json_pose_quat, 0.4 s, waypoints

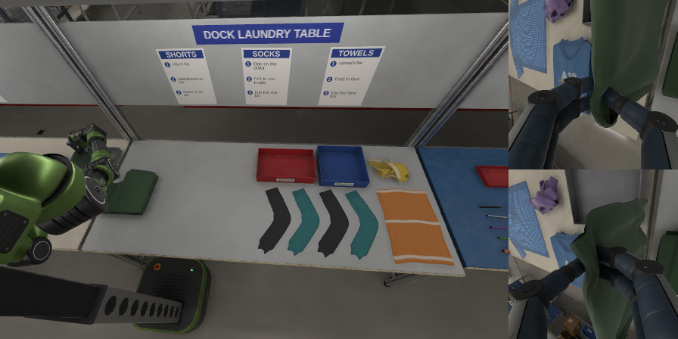R 576 360 316, 0 57 -82, 0 -82 -57, 3, tips 0 -13 144, 12 7 146, -12 7 146. L 383 359 315, 20 63 -75, 1 -77 -64, 2, tips 0 16 143, 12 -4 146, -12 -3 145. Base. Camera -116 -710 1248, 55 9 -83, 8 -100 -5
{"right": {"position": [0.576, 0.360, 0.316], "rotation": [0.301, -0.954, -0.002, 0.002], "gripper": 0.003, "thumb": [0.000, -0.013, 0.144], "index": [0.012, 0.007, 0.146], "middle": [-0.012, 0.007, 0.146]}, "left": {"position": [0.383, 0.359, 0.315], "rotation": [0.340, -0.935, 0.032, -0.097], "gripper": 0.002, "thumb": [0.000, 0.016, 0.143], "index": [0.012, -0.004, 0.146], "middle": [-0.012, -0.003, 0.145]}, "base": [0.000, 0.000, 0.000]}

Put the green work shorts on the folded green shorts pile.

{"right": {"position": [0.577, 0.359, 0.260], "rotation": [0.302, -0.953, -0.002, 0.002], "gripper": 0.000, "thumb": [0.000, 0.009, 0.132], "index": [0.012, -0.012, 0.136], "middle": [-0.012, -0.012, 0.136]}, "left": {"position": [0.382, 0.359, 0.260], "gripper": 0.000, "thumb": [0.000, -0.005, 0.133], "index": [0.012, 0.015, 0.136], "middle": [-0.012, 0.014, 0.136]}}
